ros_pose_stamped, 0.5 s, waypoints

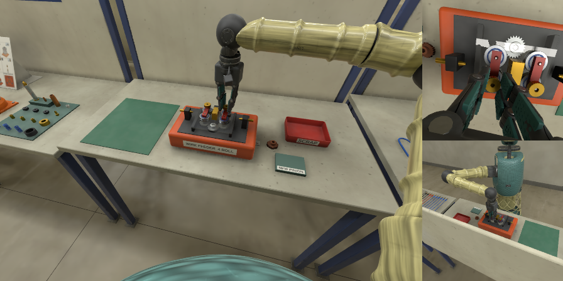R 700 -142 153, 0 0 -100, 50 87 0, 21. Base. Head -7 44. Camera 132 -11 530, 71 -9 -70, -13 -99 0
pose: {position: {x: 0.7004, y: -0.1420, z: 0.1526}, orientation: {x: -0.260, y: -0.966, z: -0.001, w: 0.000}}
gripper: {position: 0.0208}
base: {forward: 0.0000, left: 0.0000, turn_left: 0.000}
head: {pan: -0.129, tilt: 0.770}

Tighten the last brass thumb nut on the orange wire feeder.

pose: {position: {x: 0.7006, y: -0.1424, z: 0.1523}, orientation: {x: -0.711, y: -0.703, z: -0.001, w: 0.000}}
gripper: {position: 0.0113}
base: {forward: 0.0001, left: 0.0001, turn_left: 0.000}
